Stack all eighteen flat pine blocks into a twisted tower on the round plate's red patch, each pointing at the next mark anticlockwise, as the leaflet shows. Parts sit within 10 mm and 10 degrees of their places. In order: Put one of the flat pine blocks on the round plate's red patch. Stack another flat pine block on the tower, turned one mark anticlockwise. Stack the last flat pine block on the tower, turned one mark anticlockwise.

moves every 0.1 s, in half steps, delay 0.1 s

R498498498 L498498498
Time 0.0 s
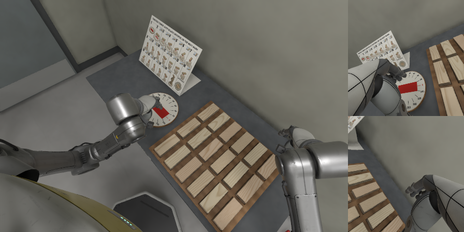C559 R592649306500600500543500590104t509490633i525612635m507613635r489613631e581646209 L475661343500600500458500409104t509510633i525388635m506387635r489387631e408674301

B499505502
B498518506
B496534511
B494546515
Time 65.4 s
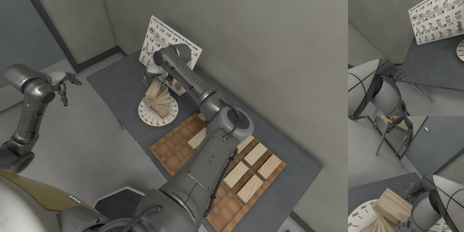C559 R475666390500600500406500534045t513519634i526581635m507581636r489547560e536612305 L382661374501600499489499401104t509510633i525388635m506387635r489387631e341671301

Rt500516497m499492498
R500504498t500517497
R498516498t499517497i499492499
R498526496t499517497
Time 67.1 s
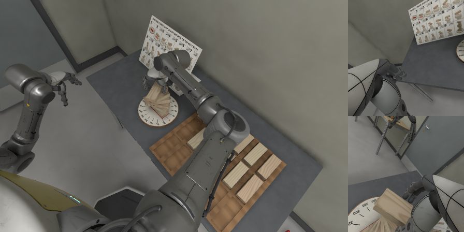C559 R474672390500600500406500534062t512511634i526590636m507590635r489543569e535615304 L382661374501600499489499401104t509510633i525388635m506387635r489387631e341671301

R515448487500504500500
R540434467500508500500r500500501
R565440448500512500500e571470449
R578464433500516500500e578480431
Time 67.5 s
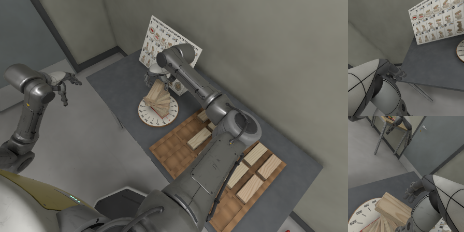C559 R482660384500600500408500539062t512511634i526590636m507590635r489543571e545610298 L382661375501600499489499401104t509510633i525388635m506387635r489387631e341671301

R582492427498518500500e573496419
R581514425498518502500e565506416
R578532427498518502500
R576548429498516500500
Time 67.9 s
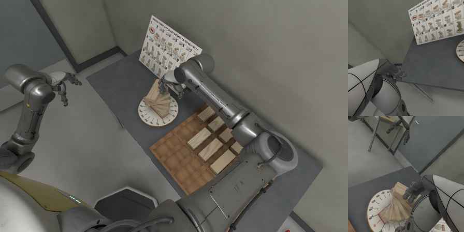C559 R498662369500600500414499551062t512511634i526590636m507590635r489543571e559610280 L382661374501600499489499401104t509510633i525388635m506387635r489387631e341672301

R570558432498516500500
R566564436500518500500
R564568440500518500500
R563572444500516500500
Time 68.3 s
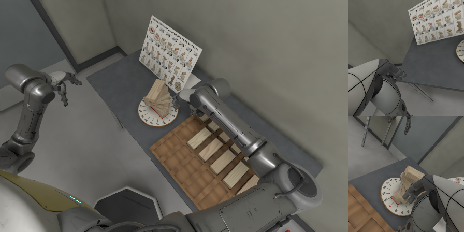C559 R513675356499600500421499561062t512511634i526590636m507590635r489543571e566615261 L382661374501600499489499401104t509510633i525388635m506387635r489387631e341672301

R559578448500516500500
R557582452500518500500
R552580459500516498500
R546572465500514498500
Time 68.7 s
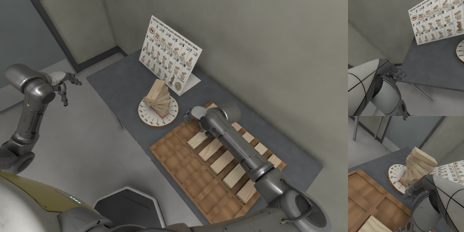C559 R525692346499600500429499570062t512511634i526590636m507590635r489543571e567620248 L382661374501600499489499401104t509510633i525388635m506387635r489387631e341672301

R536558474500512500500
R525542482500508500500
R511524491500504498500
R504510496
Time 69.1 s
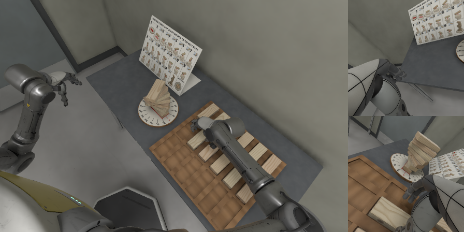C559 R531702342499600500434500575062t512511634i526590636m507590635r489543571e567623244 L382661374500600499489499401104t509510633i525388635m506387635r489387631e341672301

hold
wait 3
R498496500
R496496500
hold
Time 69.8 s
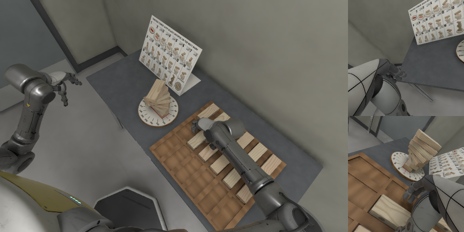C559 R531702342500600500434500575062t512511634i526590636m507590635r489543571e566624244 L382661374500600499489499401104t509510633i525388635m506387635r489387631e341672301

hold
hold
R498514498
R498530498t500502500i500498500m500498500
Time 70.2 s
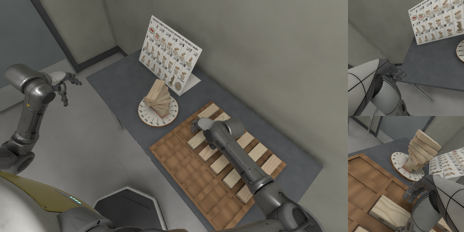C559 R531703342500600500434500575062t512511634i526590636m507590635r489543571e566624244 L382661374500600499489499401104t509510633i525388635m506387635r489387631e341672301

R498538498t501506500i500495500m500495500
R500534500t501509500i500492500m500491500
R500526498t501505500i500495500m500495500
R498516498t501503500i500495500m500495500
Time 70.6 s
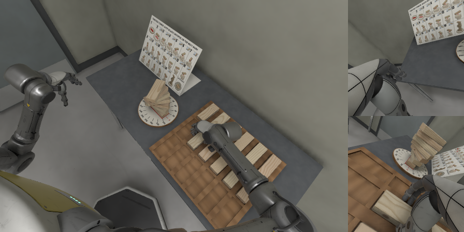C559 R531710342500600500434500575049t513518634i526583636m507583636r489543571e564628245 L382661374500600499489499401104t509510633i525388635m506387635r489387631e341672301

R498508498t500503499m500497499
R498498498t501516498i499492499m500492498r500500498
R500478498t502528494i498487497m500487496r500500497
R498454502t502531493i498485497m500486496r500500497
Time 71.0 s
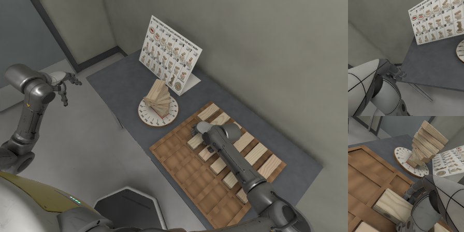C559 R531710342500600500434500575045t514520634i526581636m507581635r489544569e564628245 L382661374500600499489499401104t509510633i525388635m506387635r489387631e341672301

R487424517500490500500t502530492i499484496m499484495r500500497
R476404532500480500500t502527493i499485497m499485496r500500497
R469394542500474500500t502525494i499487497m499487496r500500497e512446557
R463394542500472502500t501523495i499489498m500488497r500500497
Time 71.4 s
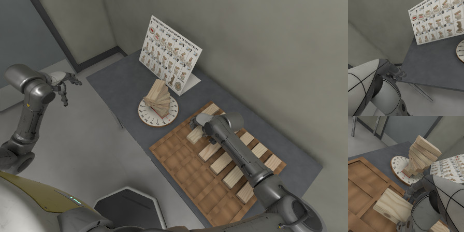C559 R527692348500600500426500567044t514520634i526581635m507581635r489544566e567619251 L382661374500600499489499401104t509510633i525388635m506387635r489387631e341672301

R455396543500470502500t501521496m500489498r500501497
R449400543498468500500t501519497i499491499m500490498r500501497
R441406548498468500500t501517497m499491498
R435414550500470500500t501516497i499492499m499492498r500501498
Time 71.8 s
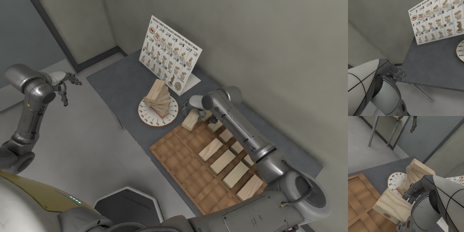C559 R517672357500600500413500549045t513520634i526581636m507581636r489545562e566611265 L382661374500600499489499401104t509510633i525388635m506387635r489387631e341672301

R425424555500470500500t501515497i499493499
R419434557500470500500t501514498m500493498r500502499
R414450561500470500500t501514498
R410464564500470500500t501515497
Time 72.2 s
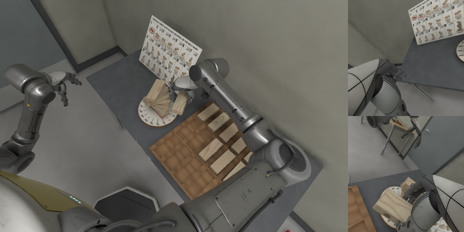C559 R501659370500600500404500529045t513519634i526581636m507581636r489546560e557608284 L382661374500600499490499401104t509510633i525388635m506387635r489387631e341672301

R408480566500472500500t501516497m500492498e420488603
R408492564500472500500t501516497e410490600
R418502559502474500500t501517497i499492499e409496586
R429508551502478500500t501517497e412500572
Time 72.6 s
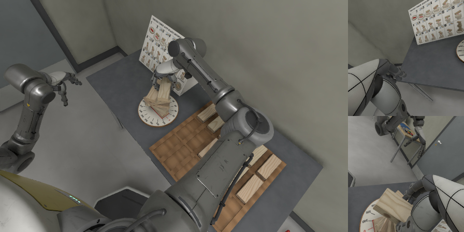C559 R482658384500600499400500508045t513519634i526581636m507581636r489547560e540606304 L382661375500600499489499401104t509510633i525388635m506387635r489387631e341671301

R448508535502484500500t501517497e431498552
R465506522502490500500t501516497
R485502509t501516497
Rt501516498
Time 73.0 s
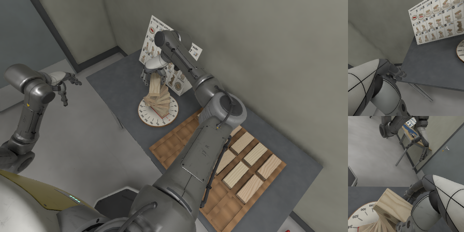C559 R474659390500600500400500500045t513519634i526581636m507581636r489547560e530605312 L382661375501600499489499401104t509510633i525388635m506387635r489387631e341672301

Rt501516498
Rt501516498
Rt501516497i500493499
Rt501515497m499493498
R502498496t500514497
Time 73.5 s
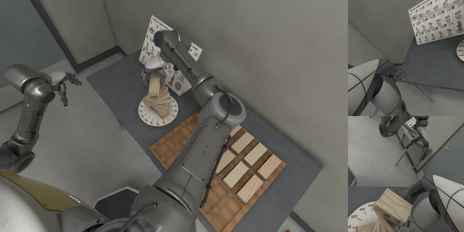C559 R474659390500600500400500500045t513519634i526581636m507581636r489547560e530606312 L382661374501600499489499401104t509510633i525388635m506387635r489387631e341672301

R504500496t500513498i499494499
Rt501515498
Rt501516497i499493499m500492498
Rt501517497
Rt501517497
R500504496t501516497
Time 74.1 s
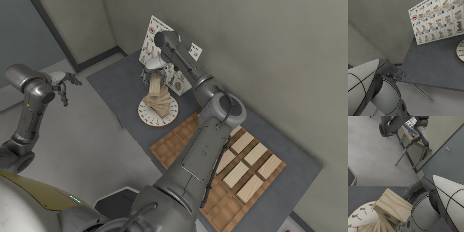C559 R475660390500600500400500500045t513519634i526581636m507581636r489547560e530606312 L382661374501600499489499401104t509510633i525388635m506387635r489387631e341672301

R500516496t500516497
R500524496t500516497
R500524496t500516497
R500518496t500508499i500496499m500496499
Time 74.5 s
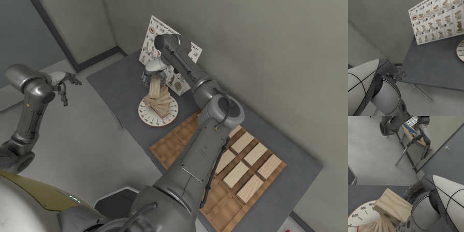C559 R475664390500600500400500500045t513519634i526581636m507581636r489547560e529608311 L382661374501600499489499401104t509510633i525388635m506387635r489387631e341672301

R502512496t500501500i500499500m500499500
R502504498t500499500i500501500m500501500
hold
Rt500499500i500501500m500501500
Ri500502500m500501500
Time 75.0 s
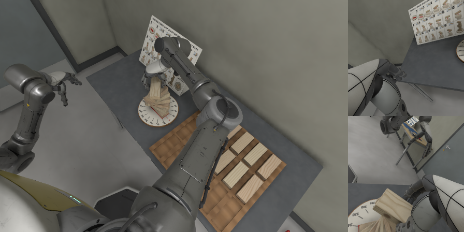C559 R475666390500600500400500500050t513517634i526583636m507583636r489547560e529609311 L382661374501600499489499401104t509510633i525388635m506387635r489387631e341672301

Rt499496500i500505500m500505500
Rt499493500i500508500m500508500r500498505
R500498496t499495500r500497507
Rt500498500i500503500m500503500r500497507
R500488496r500499506
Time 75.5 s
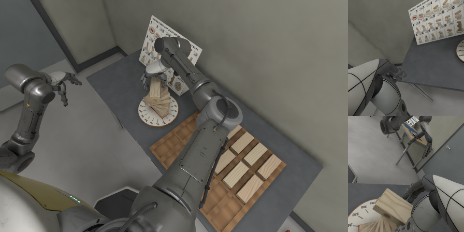C559 R475666390500600500400500500063t512511634i526590636m507590636r489544567e529609311 L382661374501600499489499401104t509510633i525388635m506387635r489387631e341672301

R502470498
R513450485500504500500
R534438462500510500500r500500501
R556444440500518500500e583480445
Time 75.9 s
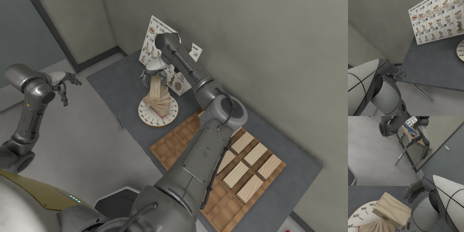C559 R477657387500600500400500503062t512512634i526590636m507590636r489543571e535606308 L382661375501600499489499401104t509510633i525388635m506387635r489387631e341672301

R572462429498522502500e590484428
R578486427498524502500
R580508429498524502500
R580524431498524500500
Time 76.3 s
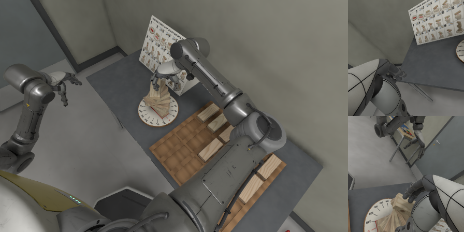C559 R493653372500600500402500520062t512512634i526590636m507590636r489543571e553604291 L382661374501600499489499401104t509510633i525388635m506387635r489387631e341671301

R576536433498524500500
R572546435500522500500
R570552438500522500500
R570554440500524500500
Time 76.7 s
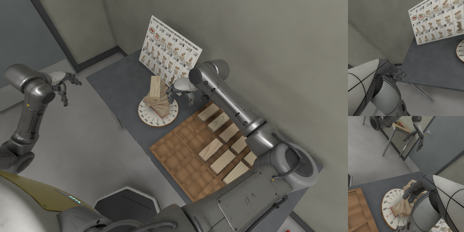C559 R508662359500600500407500536062t512512634i526590636m507590636r489543571e564608271 L382661374501600499489499401104t509510633i525388635m506387635r489387631e341671301

R569558442500524500500e529512420
R565562442500524500500e523508426
R563566444498524500500
R561566444500524500500
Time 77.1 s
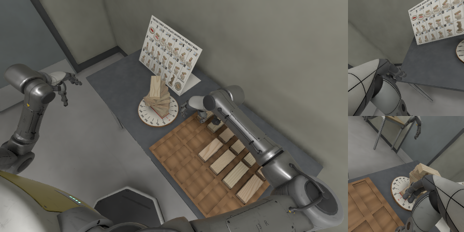C559 R522676347500600500415500552062t512512634i526590636m507590636r489543571e570610254 L382661374501600499489499401104t509510633i525388635m506387635r489387631e341671301

R559568444500522500500
R559568444500522500500
R559570446500524500500
R555566448500522498500
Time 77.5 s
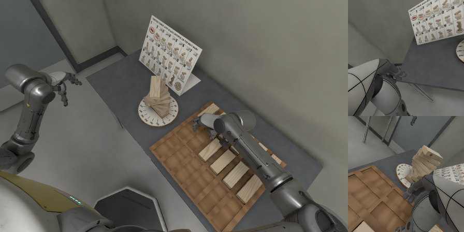C559 R535690336499600500425499566062t512512634i526590636m507590636r489543571e571613239 L382661374501600499489499401104t509510633i525388635m506387635r489387631e341671301

R547560453500520498500
R536546464500516498500
R524532474500510500500
R515518485
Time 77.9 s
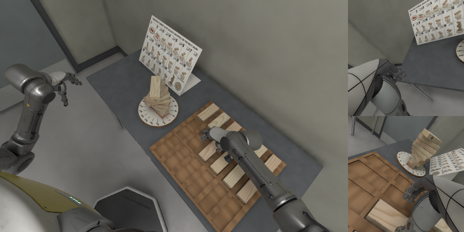C559 R543701328499600500433500574062t512512634i526590636m507590636r489543571e571615232 L382661374500600499489499401104t509510633i525388635m506387635r489387631e341671301

R505506492500502498500
hold
hold
hold
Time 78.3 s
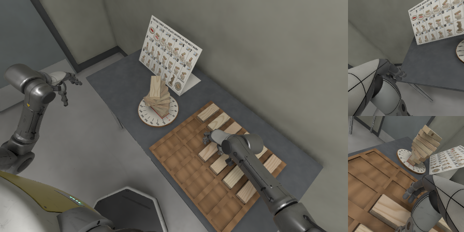C559 R544702327500600499434500575062t512512634i526590636m507590636r489543571e571615231 L382661374500600499489499401104t509510633i525388635m506387635r489387631e341671301

hold
R498498500
R496498500
R494498500
R496498500
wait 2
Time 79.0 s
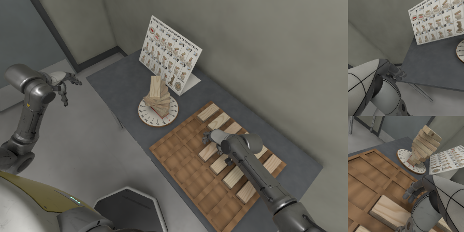C559 R544702327500600499434500575062t512512634i526590636m507590636r489543571e571615231 L382661374500600499489499401104t509510633i525388635m506387635r489387631e341671301

R498512500
R498528500t500502500i500499500m500498500
R498536498t501505500i500496500m500494500
R498534498t501508500i500492500m500491500
